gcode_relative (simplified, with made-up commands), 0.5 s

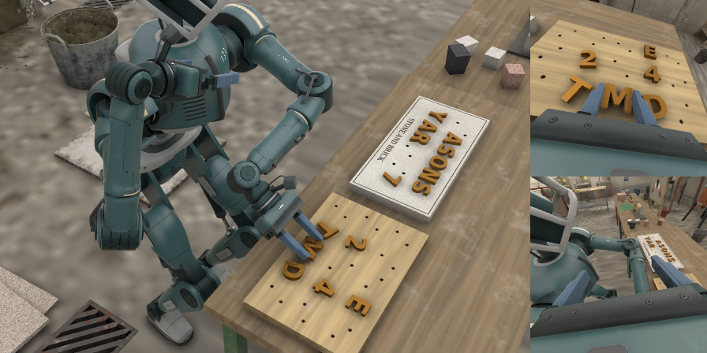R 279 -164 375, 2 93 -38, 99 3 13, 110. L 532 -152 21, 84 5 -54, 6 -100 -1, 48. Base. Camera 947 -882 1020, -43 58 -69, 80 60 1

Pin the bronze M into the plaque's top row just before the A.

T2 G91 G1 X6.8 Y47.4 Z38.1 A0.0 B0.0 C0.0 S38.8
